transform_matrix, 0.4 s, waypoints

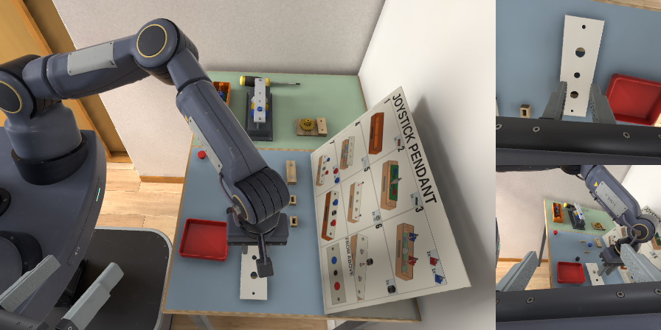R 330 -193 1121, 32 89 -32, 90 -18 40, 110. L 557 -65 879, -1 0 -100, -100 -5 1, 30. Base. Camera 543 -302 1524, -1 57 -82, 100 4 1
right matrix: -0.305 0.897 0.319 0.330 0.414 -0.177 0.893 -0.193 0.858 0.404 -0.317 1.121; gripper: 0.110
left matrix: 0.051 -0.999 -0.011 0.557 -0.999 -0.051 -0.003 -0.065 0.003 0.011 -1.000 0.879; gripper: 0.030
base: 0.000 0.000 0.000

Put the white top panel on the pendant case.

right matrix: -0.306 0.897 0.319 0.330 0.414 -0.176 0.893 -0.193 0.857 0.406 -0.317 1.121
left matrix: 0.015 -1.000 -0.004 0.562 -1.000 -0.015 0.003 -0.077 -0.003 0.003 -1.000 0.874
